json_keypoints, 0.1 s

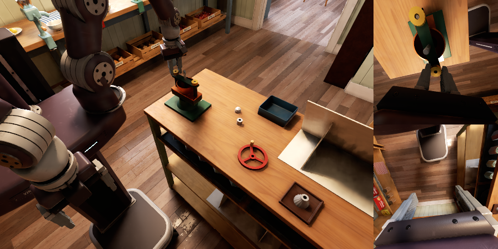R 286 -9 265, 0 0 -100, 0 100 0, 94. L 1 547 179, -1 0 -100, -48 -88 1, 27. Base. Camera 579 22 693, -48 46 -75, 75 66 -7
{"right": {"points": [286.1, -9.0, 384.9, 286.0, -66.2, 265.0, 286.0, 47.8, 264.8]}, "left": {"points": [1.3, 547.2, 298.8, -10.6, 526.3, 178.9, 11.6, 567.4, 178.7]}, "base": [0.0, 0.0, 0.000]}

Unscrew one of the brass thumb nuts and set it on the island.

{"right": {"points": [285.9, -8.9, 385.0, 285.8, -65.9, 265.0, 285.7, 48.1, 265.0]}, "left": {"points": [0.6, 546.5, 298.7, 0.0, 537.9, 178.6, -0.3, 557.9, 178.8]}, "base": [-0.1, 0.0, 0.000]}
